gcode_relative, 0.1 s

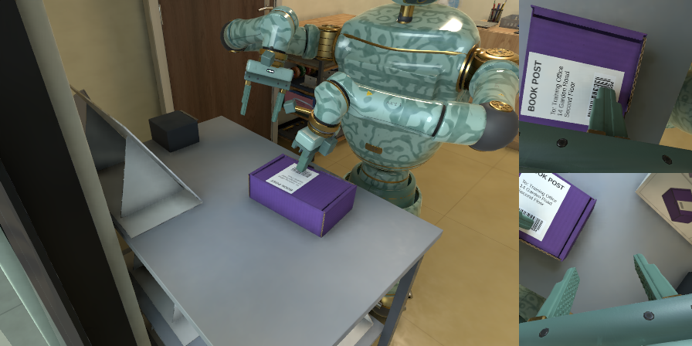R 549 -161 181, 35 0 -94, 66 -71 24, 70. L 548 -19 83, 2 -32 -95, -100 0 -2, 0. Base. Camera 1149 375 534, -62 -55 -55, -67 75 0

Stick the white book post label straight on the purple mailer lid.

T2 G91 G1 X1.5 Y4.3 Z19.3 A0.2 B0.0 C0.0 S0.0
